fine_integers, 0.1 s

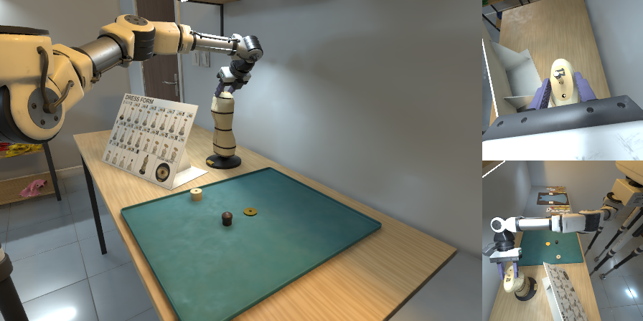R 849 392 288, -3 71 -71, 100 4 0, 46. Base. Camera 280 -532 447, 54 76 -37, 82 -57 2
84918,39151,28810,-17148,-17931,-7131,4609,0,0,0

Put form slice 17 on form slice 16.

84922,39151,28732,-17165,-17932,-7103,6309,7,-2,0
